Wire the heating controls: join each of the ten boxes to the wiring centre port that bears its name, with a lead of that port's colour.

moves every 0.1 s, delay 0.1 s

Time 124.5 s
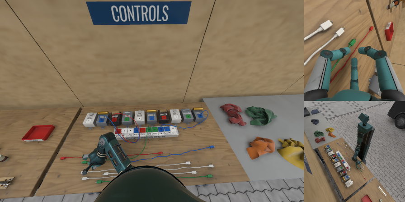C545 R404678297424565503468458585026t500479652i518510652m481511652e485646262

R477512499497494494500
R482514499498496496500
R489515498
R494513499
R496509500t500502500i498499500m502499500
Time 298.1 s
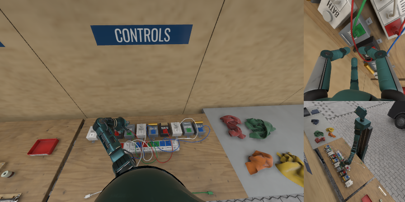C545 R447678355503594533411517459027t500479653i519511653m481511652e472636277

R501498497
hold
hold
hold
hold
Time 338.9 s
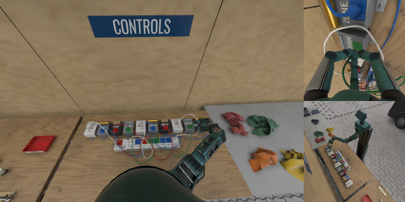C545 R588678360469583547453530417005t500487652i502501646m486508652e545630278

R501504500498500500500
R501507501
R499508502498500499500
R497507503
R495506503
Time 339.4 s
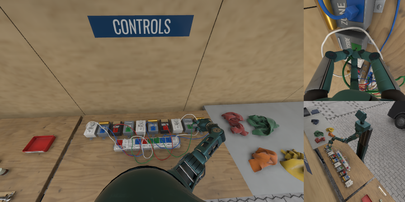C545 R588680360470584545453528416005t500487652i502501646m486508652e546629279

R495505502
R495504501
R496503501
R497503501
R499503501
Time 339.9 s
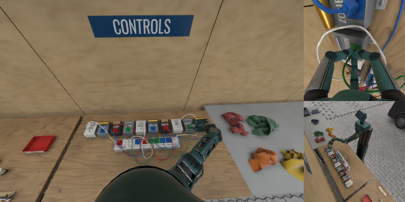C545 R586683361470584545453528416005t500487652i502501646m486508652e544630279

R500504500
R501505499
Rt500515492i493496495m519489489
Rt500517491i491495494m521488487
Rt500519489i489493492m523486485
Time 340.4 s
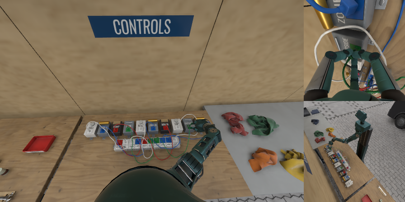C545 R586684361470584545453528416004t500487652i502501646m486508652e545630279

hold
Rt500522487i485491489m527484481
R500505500497500498500t500527482i480488482m533481474
R500506500495500497500t500528482i479488481m533481473
R499507501494500497500
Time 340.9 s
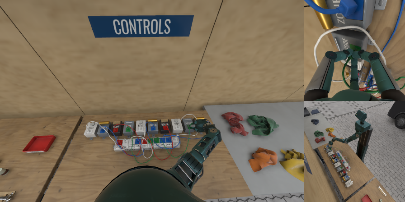C545 R586684361471585544453527416003t500487652i501501646m487508651e545630280

R499508501495500497500t500528482m533481473
R499510501
R499511500
R499513500
R499514500
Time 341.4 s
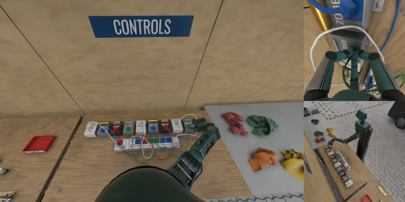C545 R587685362474588540454525415002t500488652i501500646m487508651e544630281

hold
hold
hold
R499508500499500500500
R500504499t500527483i482489484m532481475
R500503500t500520488i488493491m526485483
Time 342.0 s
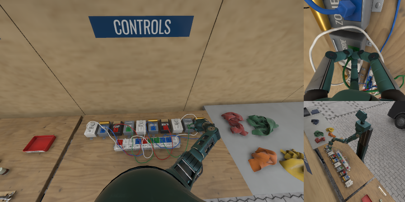C545 R587685362474587541454526415002t500488652i500500645m487508651e545630281

Rt500507496i503501501m511494495
Rt500497500i513508506m500500501
Rt500495500i516509507m498501501
Ri514508507
R500502500t500496500i507504502m497501500
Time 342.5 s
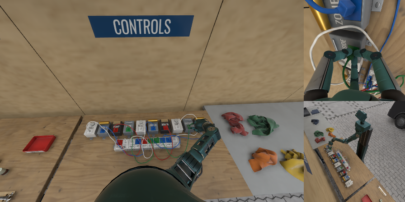C545 R587685361474588540454525415009t500485652i506504649m486508652e544630280

R499497501498500499500i505503501m497502500
R498493503497500498500i505503501m497502500
R497490504496501497500m499501500
R497490504495501497500i501501500
R497490504495501498500
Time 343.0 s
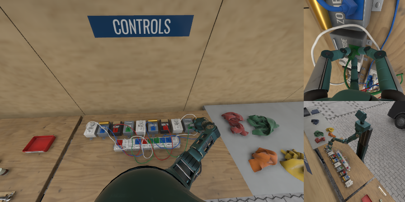C545 R586683361476590537454523414024t500480652i518510653m482510653e542630281

R497489504495501498500i499500500m501499500
R497490504495501497500
R497491503495501497500
R497494504
R497498505
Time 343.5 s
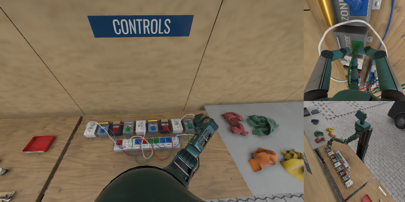C545 R584679363481594529454517413023t500480652i517510653m483510653e541630284

R498500503
hold
hold
Rt500502500i497499500m503498500
R499500500t500504500i496497500m505497500
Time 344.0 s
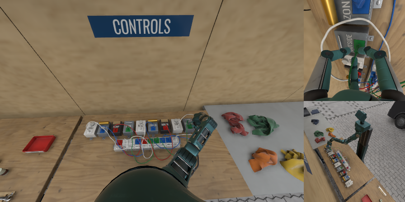C545 R584678364481594528453517413023t500480652i517510653m483510653e540629284

Rt500504500i495497500
Rt500504500i495497500m505497500
Rt500504500i495497500m505497500
Rt500504501i495497500m505497500
Rt500504500i499500499m505497499
